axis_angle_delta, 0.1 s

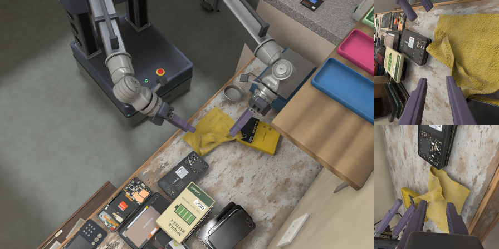R 765 -282 828, 62 47 -63, -67 -10 -73, 29. L 862 -174 828, 6 -77 -63, -40 56 -73, 29. Camera 1074 -638 1740, -31 35 -88, 65 76 7

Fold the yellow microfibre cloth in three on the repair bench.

right position: 0.3 0.6 -0.5; rotation: -0.65 0.05 -0.76 4.2
left position: -0.1 0.0 -0.4; rotation: 0.58 -0.42 0.70 3.0; gripper: 2.6
